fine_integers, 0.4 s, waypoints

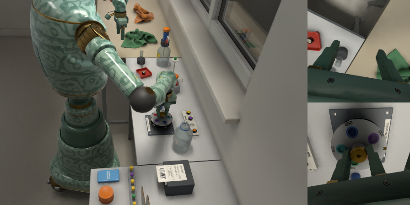R 342 -333 79, 1 0 -100, -100 5 -1, 31. L 320 279 196, 0 1 -100, 0 100 1, 70. Camera -139 -1187 1004, 34 67 -66, 92 -38 8
34247,-33281,7915,-21559,22735,-156,3055,32000,27869,19640,5,31388,117,7013

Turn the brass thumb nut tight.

34246,-33279,8915,-21456,22838,-137,4667,31933,27915,19597,3,31417,0,7013
